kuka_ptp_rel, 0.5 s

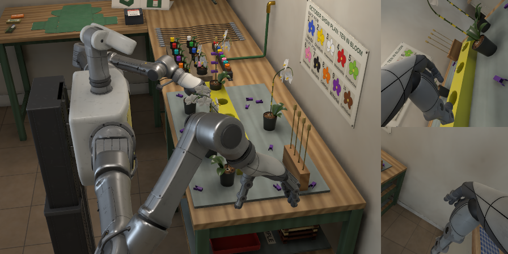R joints -4 87 53 122 95 -101 29, 413 -532 418, 0 0 -100, 100 0 0, 104, tips 9 -10 133, 25 112 135, 7 113 135, -11 113 131. L joints -36 76 19 140 74 -24 -28, 450 399 137, 54 -5 -84, -51 78 -37, 32, tips 14 -16 125, 16 -83 125, 6 -47 81, -11 -43 71. Torso joints 698. Base. Camera 125 -1339 1163, 12 83 -54, 99 -16 -2

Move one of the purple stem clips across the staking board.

L: PTP_REL {A1 27.90, A2 -26.89, A3 -16.98, A4 -2.35, A5 -28.93, A6 -23.41, A7 35.71}
L: GRIP(16.7)
L: SET_thumb({thumb_x 0.7, thumb_y -7.0, thumb_z -0.5})
L: SET_index({index_x 0.6, index_y 8.4, index_z 0.2})
